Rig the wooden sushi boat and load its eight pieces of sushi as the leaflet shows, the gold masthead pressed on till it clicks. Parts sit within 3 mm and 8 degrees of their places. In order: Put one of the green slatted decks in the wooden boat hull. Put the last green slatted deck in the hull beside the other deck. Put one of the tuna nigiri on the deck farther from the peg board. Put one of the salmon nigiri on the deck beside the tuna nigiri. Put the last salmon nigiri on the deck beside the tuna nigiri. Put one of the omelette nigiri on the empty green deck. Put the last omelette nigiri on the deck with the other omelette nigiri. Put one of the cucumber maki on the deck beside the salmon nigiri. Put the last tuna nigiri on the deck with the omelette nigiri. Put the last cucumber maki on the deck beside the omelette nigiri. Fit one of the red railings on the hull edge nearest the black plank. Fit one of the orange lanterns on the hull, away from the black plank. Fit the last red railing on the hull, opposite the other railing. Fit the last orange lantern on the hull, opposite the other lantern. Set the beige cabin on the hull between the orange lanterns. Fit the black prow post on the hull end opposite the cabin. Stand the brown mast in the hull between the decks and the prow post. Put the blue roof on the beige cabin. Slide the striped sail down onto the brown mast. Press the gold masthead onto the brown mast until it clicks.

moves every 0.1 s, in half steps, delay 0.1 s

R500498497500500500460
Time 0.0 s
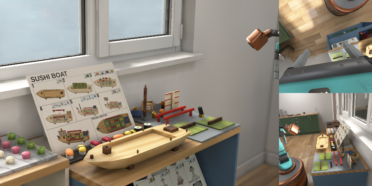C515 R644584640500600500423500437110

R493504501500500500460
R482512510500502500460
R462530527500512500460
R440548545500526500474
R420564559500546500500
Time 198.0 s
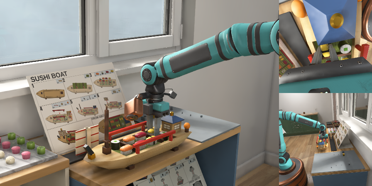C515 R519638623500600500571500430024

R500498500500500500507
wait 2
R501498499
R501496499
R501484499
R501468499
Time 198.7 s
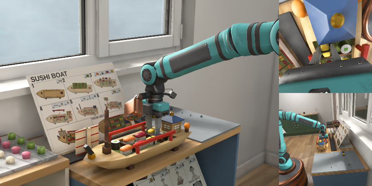C515 R519638623500600500571500430031

R506452494499492504500
R511446489493480507500
R521448479484460513500
R531458469477444517500
R540472461472432517500
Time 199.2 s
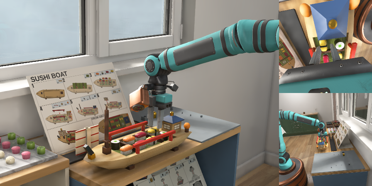C515 R520630621496600495580500440031

R544484456469430517500
R537498461473442513500
R527508468479460507500
R516510479489478503500
R509506489494490500500
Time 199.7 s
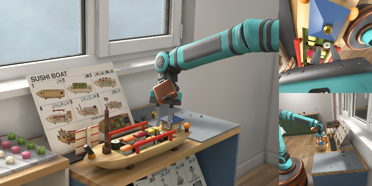C515 R527628614493597475597501476031

hold
hold
hold
R500504497500504500510
R500512494500506500500
R500520492
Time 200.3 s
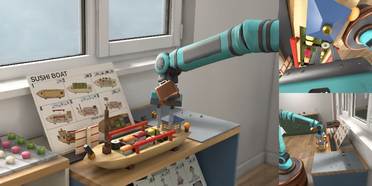C515 R528629613494596473598500478034

R500524492
R500522492
R500518494
hold
hold
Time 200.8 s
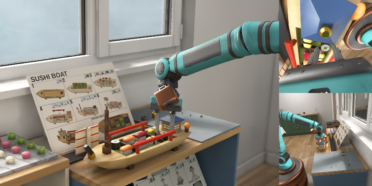C515 R528633611493596473597500476041

R501500499
hold
hold
R501498499500500500497
R501498499500500500496
hold
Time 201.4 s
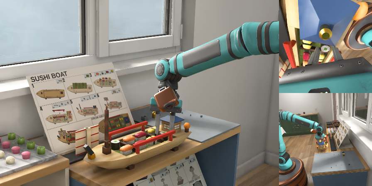C515 R528634611493596473597500476038

R501498499500500500497
hold
R501498499500500500497
hold
hold
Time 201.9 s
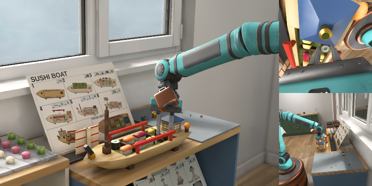C515 R528634611493596473597500476032

R501496499
R501492499500500500497
R503490500500500500496
R503492503500500500509
R504494504
R506498506500502500500
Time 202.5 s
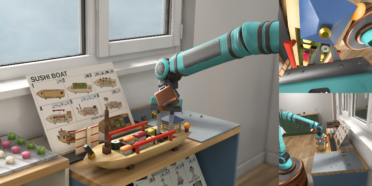C515 R528633612494596473597500476030

R507500504
R506504503
R503506500
hold
hold
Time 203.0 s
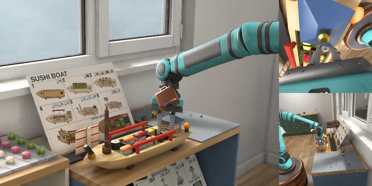C515 R529634613493596473597500475031

hold
R501498499501500501511
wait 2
R501498499500500500500
R500496500
R501484501
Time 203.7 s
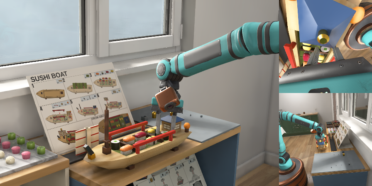C515 R529634612493596473597500475042

R500470503
R489458494503504500500
R475454480504510499500
R449460454510520496500
R428470430516532493500
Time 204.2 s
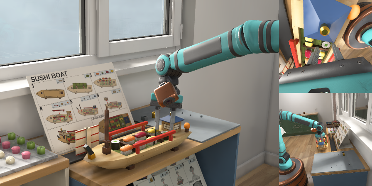C515 R527629612493596474596500473042

R413484412520540492500
R409492405523546492500
R407498401521548490500
R407500401521548490500
R409506402517546489500
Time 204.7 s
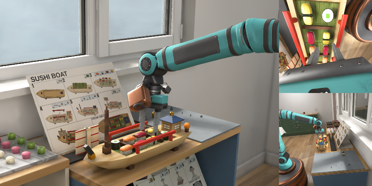C515 R511626596494599489586499449042

R416510406516540490500
R434516425510528493500
R454520447507516496500
R478516472
R490510487
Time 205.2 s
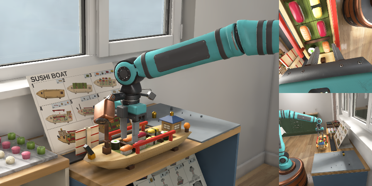C515 R496629579500600500571500429042

hold
hold
hold
R503498500499500501497
R503498500499500501496
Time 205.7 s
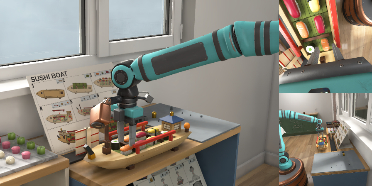C515 R494630578500600500570500428042

hold
R501496499500500500497
hold
R501498499500500500497
hold
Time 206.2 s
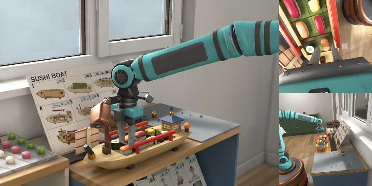C515 R494630578500600500570500428032

R503508500
R504516501500498500500
R504528501
R503536500
R503536500
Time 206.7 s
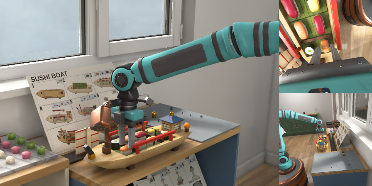C515 R494633578500600500570500429032

R501528499
R503516500
hold
hold
hold
